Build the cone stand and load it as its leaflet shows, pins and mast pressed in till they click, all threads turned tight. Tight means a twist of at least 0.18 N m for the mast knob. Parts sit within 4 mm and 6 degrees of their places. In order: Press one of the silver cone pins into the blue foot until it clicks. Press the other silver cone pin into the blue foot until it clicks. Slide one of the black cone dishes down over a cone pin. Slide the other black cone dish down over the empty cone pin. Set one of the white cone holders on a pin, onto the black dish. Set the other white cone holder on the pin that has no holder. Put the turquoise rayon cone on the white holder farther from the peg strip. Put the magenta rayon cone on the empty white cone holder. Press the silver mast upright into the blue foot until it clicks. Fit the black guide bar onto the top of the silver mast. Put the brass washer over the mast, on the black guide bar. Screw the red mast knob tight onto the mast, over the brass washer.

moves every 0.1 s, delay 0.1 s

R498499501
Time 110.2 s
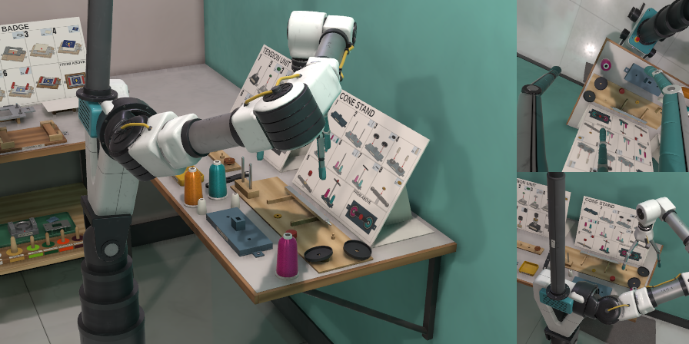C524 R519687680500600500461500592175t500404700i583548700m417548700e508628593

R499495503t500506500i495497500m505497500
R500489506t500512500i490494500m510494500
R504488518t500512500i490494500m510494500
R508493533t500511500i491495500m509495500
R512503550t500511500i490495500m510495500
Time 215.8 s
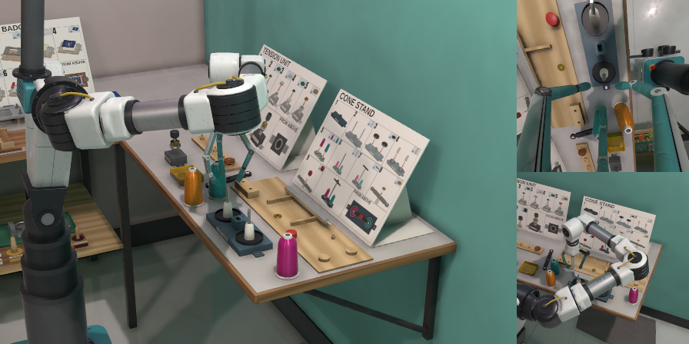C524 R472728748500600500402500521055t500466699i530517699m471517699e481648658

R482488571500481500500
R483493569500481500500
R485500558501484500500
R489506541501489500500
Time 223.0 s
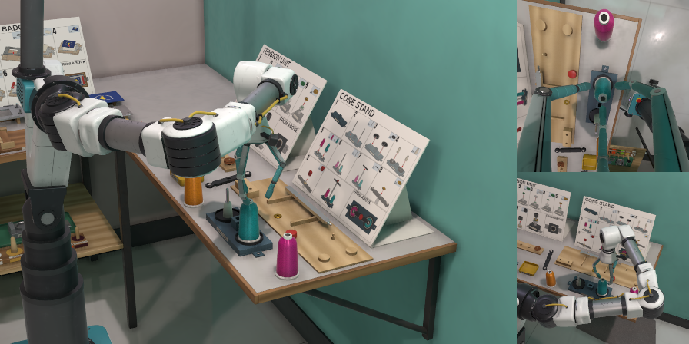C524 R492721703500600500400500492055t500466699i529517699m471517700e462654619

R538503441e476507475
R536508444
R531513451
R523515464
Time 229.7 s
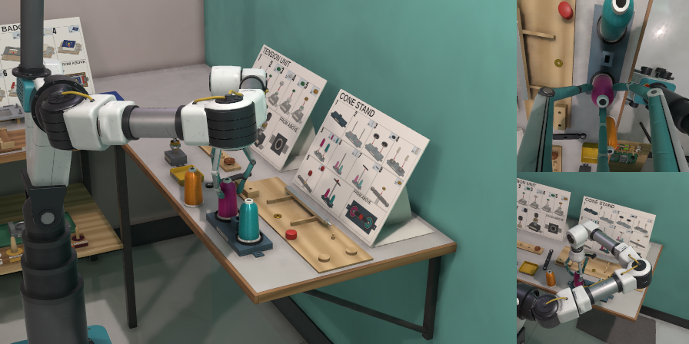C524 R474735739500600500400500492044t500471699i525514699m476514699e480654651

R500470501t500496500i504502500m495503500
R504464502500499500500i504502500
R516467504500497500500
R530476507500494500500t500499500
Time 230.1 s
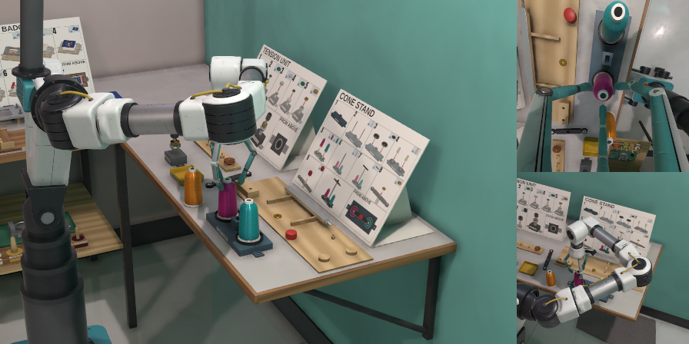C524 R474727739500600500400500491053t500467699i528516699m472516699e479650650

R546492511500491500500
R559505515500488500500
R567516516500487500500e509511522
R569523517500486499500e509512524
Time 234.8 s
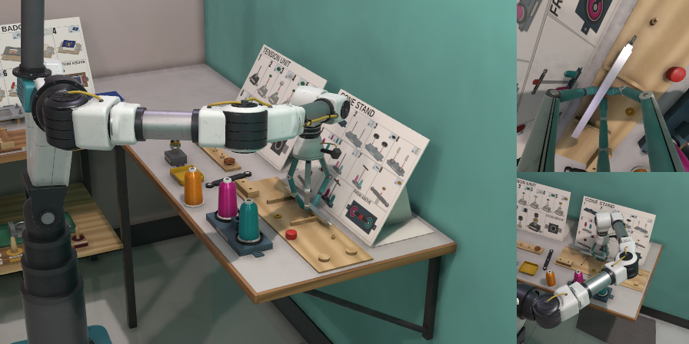C524 R526752751501600500410500456015t500483699i510507699m490508698e485665673

R499477501e495489500
R498470501e494485501
R498469501501500500500e494483501
R499470500i495496498m504497498e494481502
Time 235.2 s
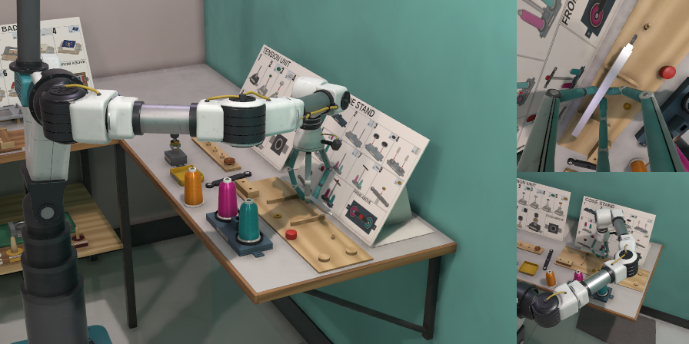C524 R526745751501600500410501456015t500482699i510507698m490507698e484661673

R499472500e494480503
R498473500e494479504
R498471501e494477504
R498470501e495476504
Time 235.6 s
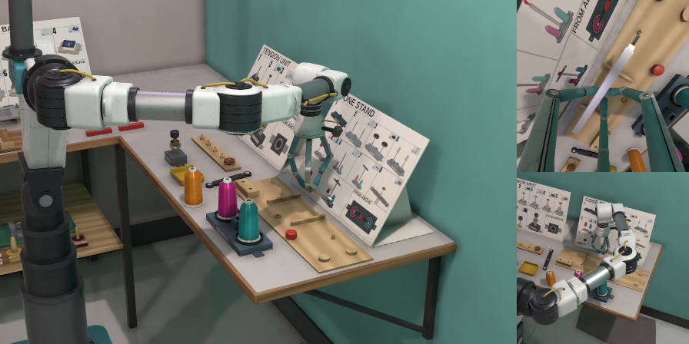C524 R526736751500600500410501456014t500482699i509508698m491508697e482654673

R499471501e495476504
R499471500e496476504
R499472500e496476503
R498471501e496476503
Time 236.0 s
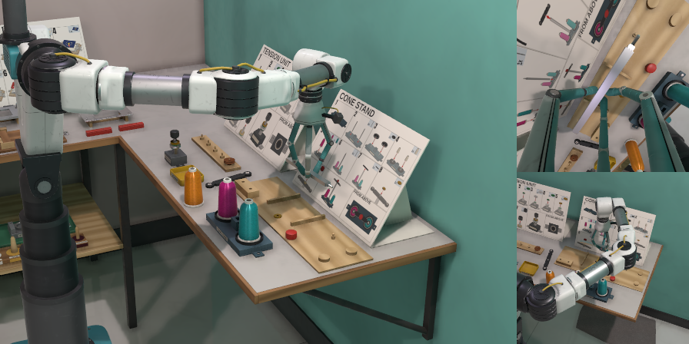C524 R526728751500600500410501456014t500482699i509508698m491508697e480646674

R498470501e497476503
R498472501i498495499m502495499e497478503
R499472500e497477503
R499471500e497476503
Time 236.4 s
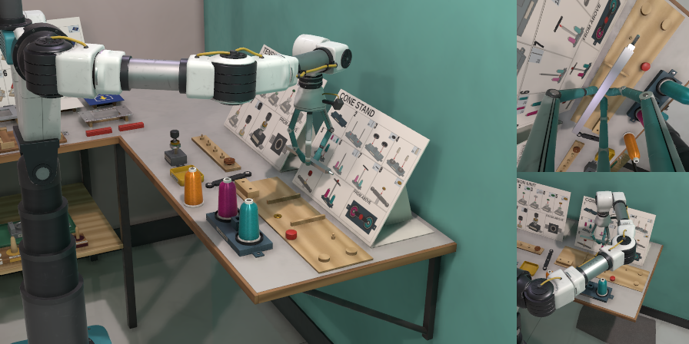C524 R526718751500600500410501456014t500482699i509507698m491507697e479638675

R498470500e498475503
R498471501e498476503
R498475500e498477503
R499480500
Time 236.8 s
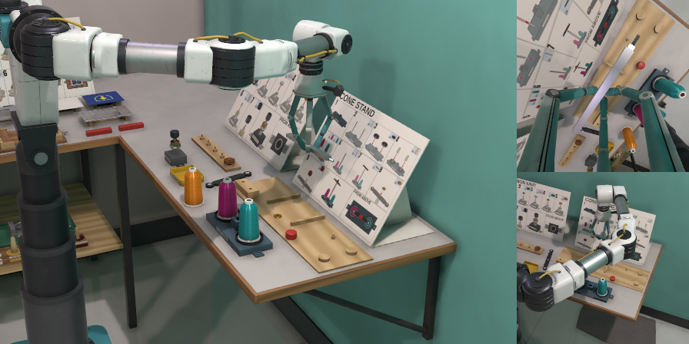C524 R526709751500600500410501456014t500482699i509507698m491507698e478630675

hold
Re500497502
hold
hold
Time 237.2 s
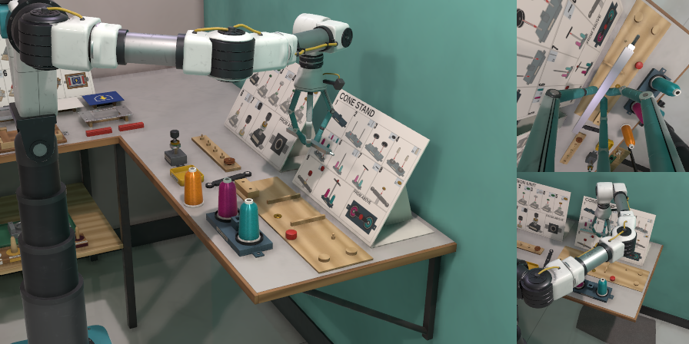C524 R526706751500600500410500456014t500482699i509507698m491507698e478625675

R498497501
Ri498494498
hold
R498495500t500510497i495492497m505493498
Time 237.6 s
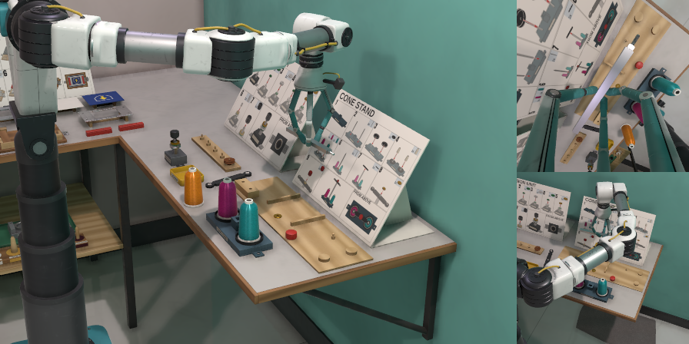C524 R526706751500600500410501456014t500482699i509507698m491507698e478625675

R496489499500498499500t500515495i486490494m513491494
R493483497501494495500t500517494i485489493m514490493
R485480492504485487500t500518494m512490494
R477482487507476480500i490489495m509489495
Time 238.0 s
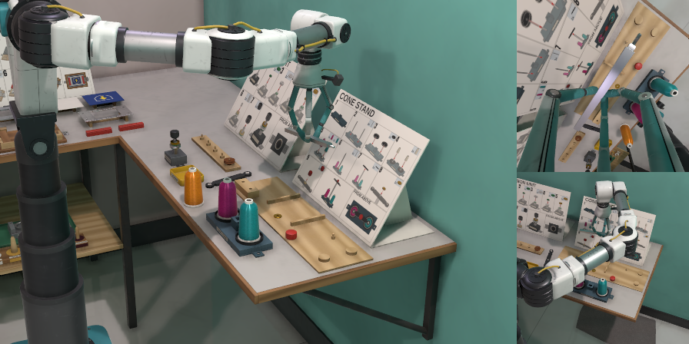C524 R526703750503600501412503453009t500483699i505507697m495507696e478624674

R470485482510469475500i490488495
R468489480511466473500
R467492480511466472500
R466494481511465472500
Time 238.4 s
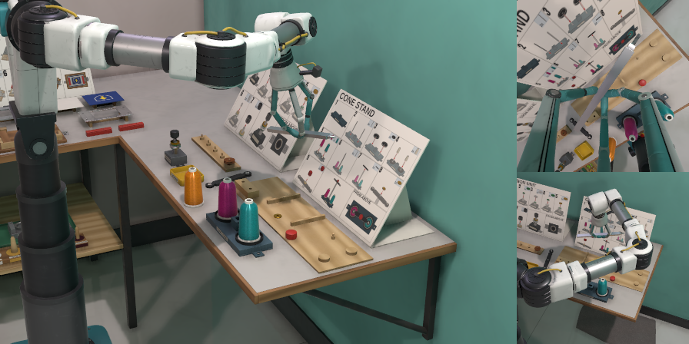C524 R520698745528595517436531430009t500483699i505507697m495507696e474621652

R466496481511465472500i491487495m508488496
R467497480511465472500
R468498480511465472500
R468499480511465472500i491486495m508487495
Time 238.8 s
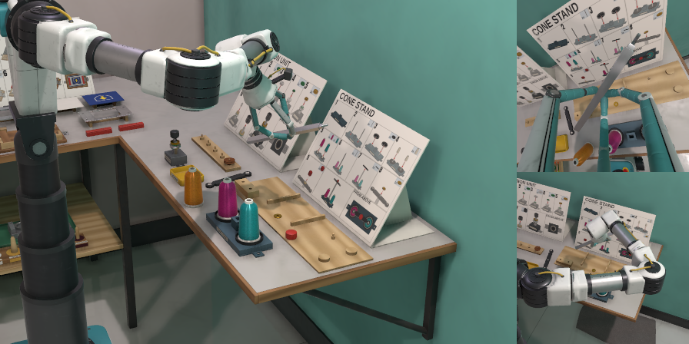C524 R512697741543581539474552419009t500483699i505506697m495506697e463623627

R469500480511465472500
R472500481510468474500
R479500486508476480500
R487499492505485487500
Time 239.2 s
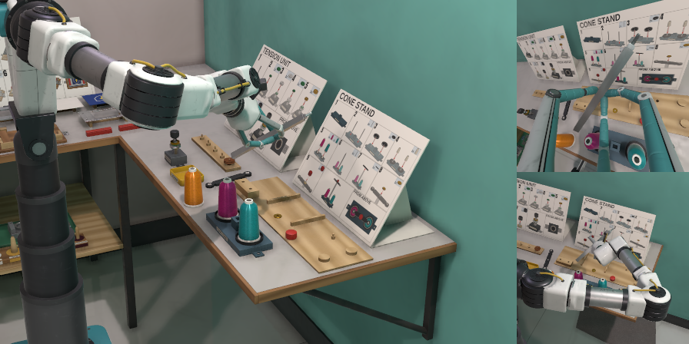C524 R502696735545559567528562427009t500483699i505506697m495506697e446625608

R492499497504491492500
R493500499502494495500i492486494m507487495e494493494
R493500499502495496500
R494499499502495496500
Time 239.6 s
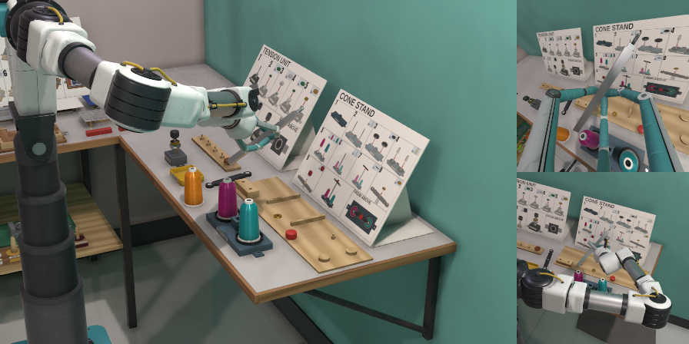C524 R500696734542553574541562433009t500483699i505506697m495506697e441624603

R494500500502495496500i493486495
R494500503502495496500
R493500503502495496500
R494500500502495495500i494486495m506487495
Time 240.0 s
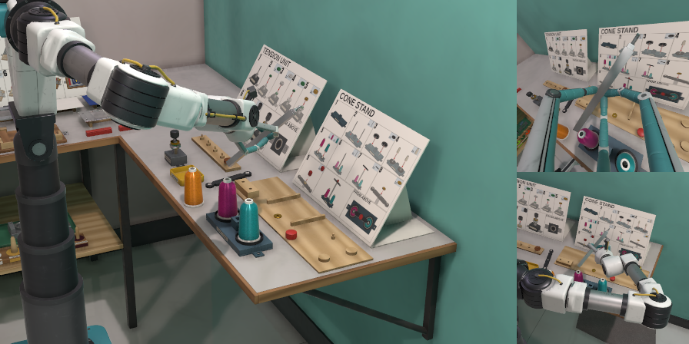C524 R499695733540549578548561437009t500482699i505506697m495506697e440622602

R493500497502495495500
R493499498502495495500e510467508
R493501498501494496500i487491494m511491494e506477505
R492501495502491493500e499488500
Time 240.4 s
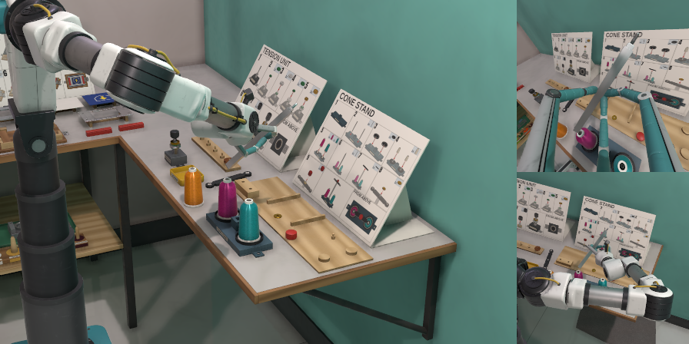C524 R497695733539545581554560441009t500482699i505505697m495506696e442616604

R488502491505482485500e495497496
R484504489506480481500t500516495i489488494m512489494
R482505490503487483500
R483504493500498487500
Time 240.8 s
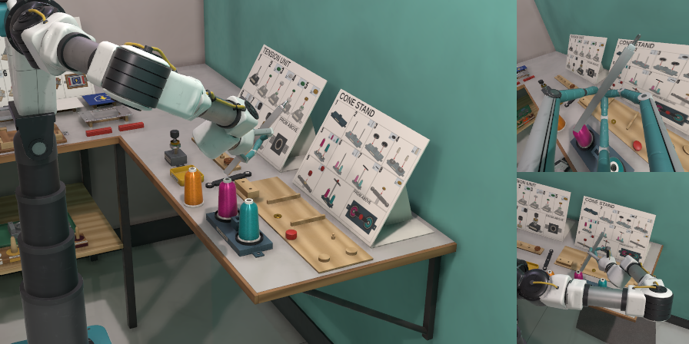C524 R493696730530535589572553455009t500483699i505507697m495507697e441614603

R485501496498505490500
R486501498497508491500
R488501497497509491500
R488501498497509491500
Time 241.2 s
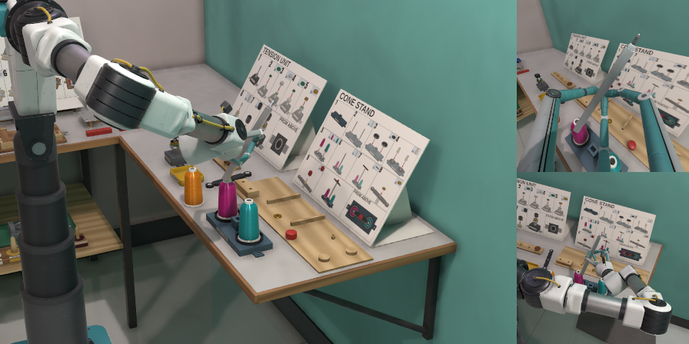C524 R490696729536532587576544452009t500483699i505507697m495507697e434621598

R489501497498510490500
R489503496497513488500
R489506496496515487500
R488508495495517486500
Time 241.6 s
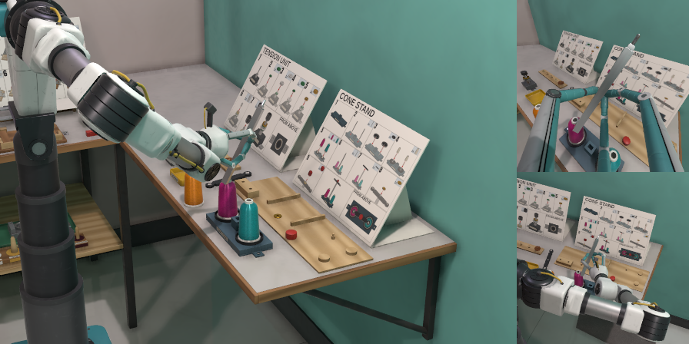C524 R486697727550530581574534442009t500483699i505507697m495507697e431625597

R487510494494518485500
R484514494493521481500e521538521
R482519495492525477500e527560534
R482526496492527476500
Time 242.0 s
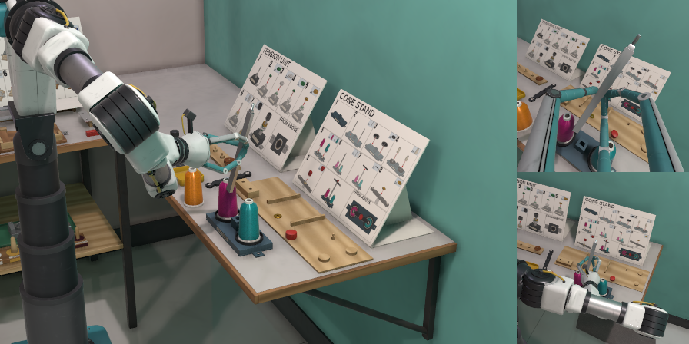C524 R484700724570524568565518426009t500483699i505507697m495507697e435632600

R485530497493526478500
R488531498495519484500
R492528499
R495520500
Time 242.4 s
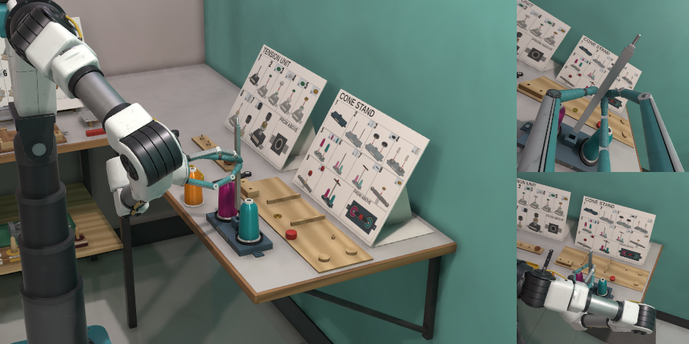C524 R481708722587512548548501412009t500483699i505507697m495507696e444655615

R498511500500502498500
hold
R499500501500501500500
hold
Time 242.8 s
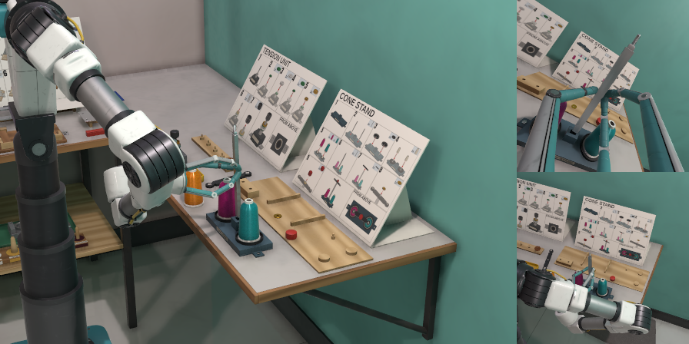C524 R481713721589508544544498410009t500483699i505507697m495507696e444661619

hold
Ri489487494m511488494
hold
hold
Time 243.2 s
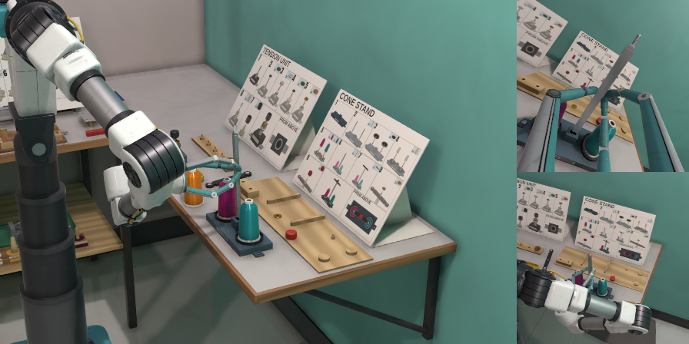C524 R481713721590509544544498410009t500483699i505506697m495506696e444662619

R499499501
R499501501
R500503502
R499504502
R499504502
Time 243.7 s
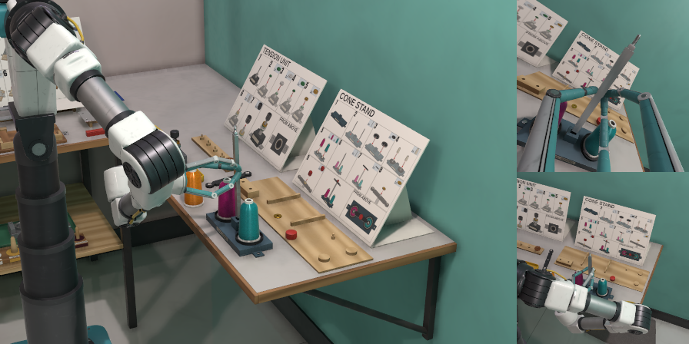C524 R481714722590509544544498410009t500483699i504506697m495506696e444662620

R499503501
R499503500
R499503500
R499504500
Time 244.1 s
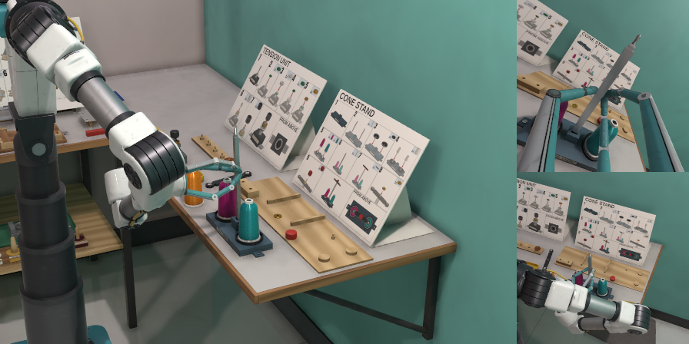C524 R481715722590508544544498410009t500483699i505506697m495506696e444663620

R499498501
hold
hold
hold
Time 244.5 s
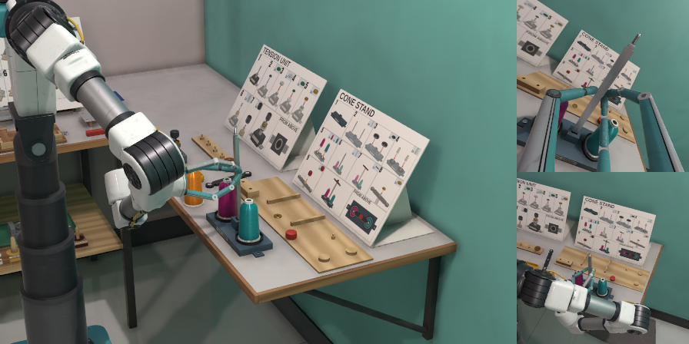C524 R481715722590508544544498410009t500483699i505506697m496506696e444663620

hold
Ri490487494m510489495
hold
R498497500
R498496500
R497495499
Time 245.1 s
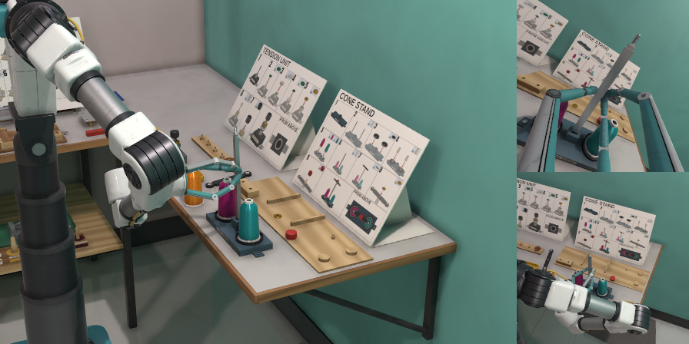C524 R481715722590509544544498410009t500483699i505506697m495506697e444663620

Rt500517494i488490494m511490494
hold
R498498500
hold
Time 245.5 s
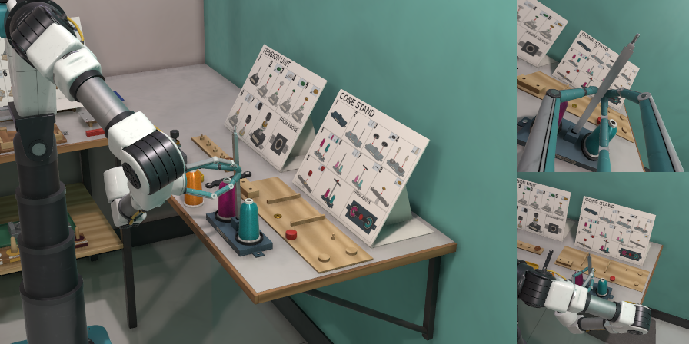C524 R481714722590509544544498410009t500483699i505506697m495506697e444662619

hold
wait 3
R499499501500498500500
R501500500500494501500
R502501500500492501500
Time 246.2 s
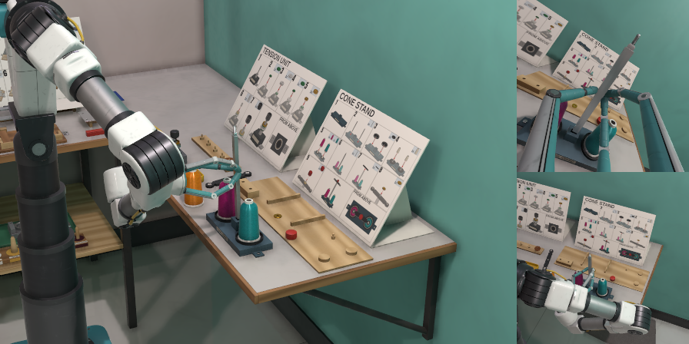C524 R480714722589509544544498410009t500483699i504507697m495506697e444662619

R502503500
R500503500
R499504501
R499503500
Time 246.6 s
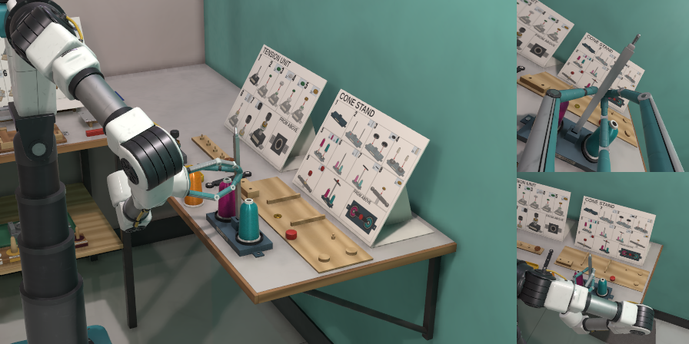C524 R481715722586509550550499414009t500483699i505507697m495506697e443658617

R499499501
hold
hold
R498499500
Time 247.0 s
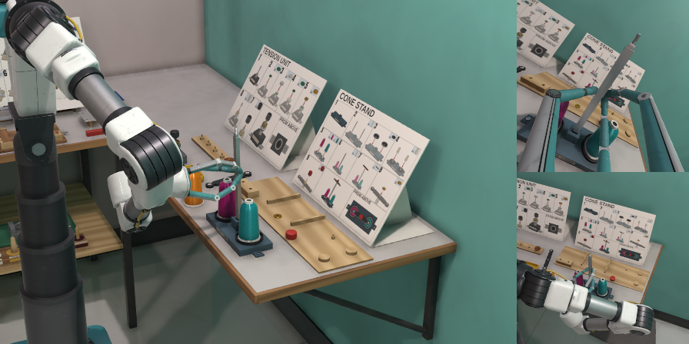C524 R481715722586509550551499414009t500483699i505507697m496506696e443658617

R498499500i489488494
hold
hold
R498497501
R497495501
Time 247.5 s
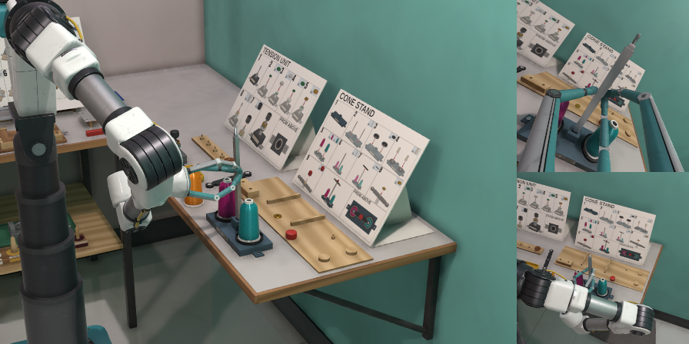C524 R481715722586510550551499414009t500483699i505506697m496506696e443658616

R497494500
Ri488489494
hold
hold
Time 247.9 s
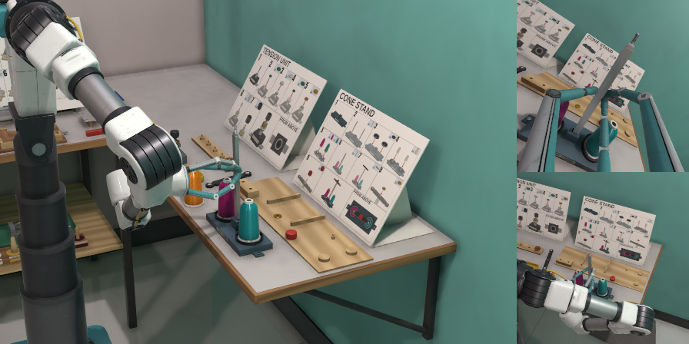C524 R481714722586510550550499414009t500483699i505507697m496507696e443658616

hold
hold
hold
R499499502
R499501503
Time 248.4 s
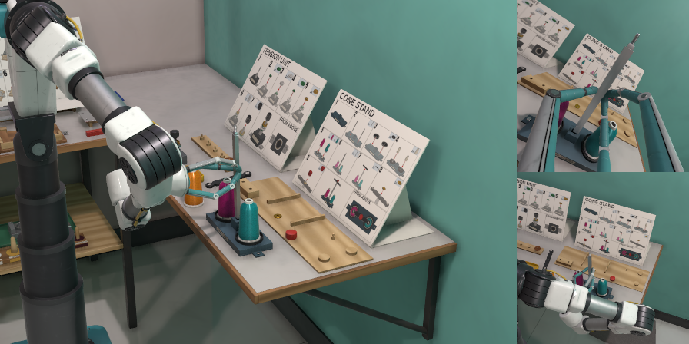C524 R481714722586510550550499414009t500483699i504507697m496507696e443658616

R499502504
R499503503
R499503502
R499503501
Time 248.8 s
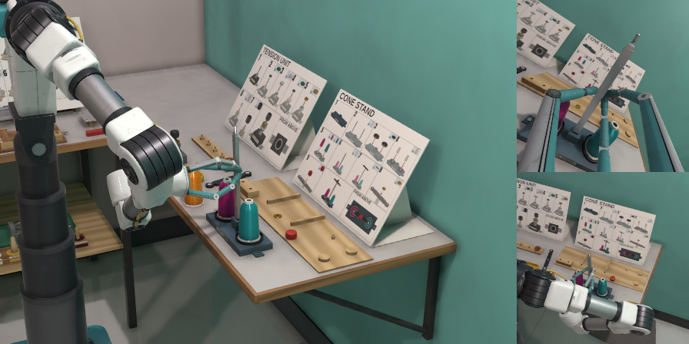C524 R481715723586510550551499414009t500483699i504507697m496507696e443659617

R499503501
R499503501
R499503501
hold
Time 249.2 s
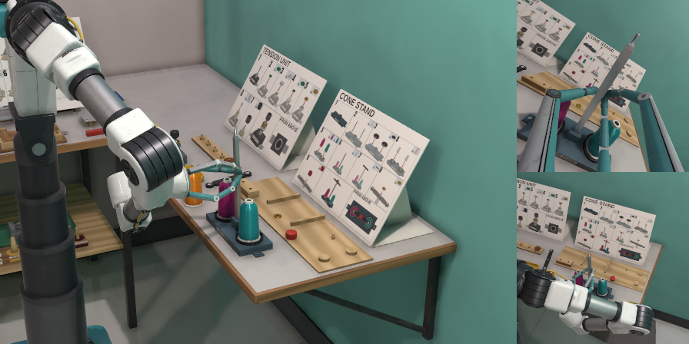C524 R481716723586510550550499414009t500483699i504507697m496507696e443659617

hold
hold
hold
R498500500t500524491i480484489m519485489
R498502500t500526490i478483487m521484488
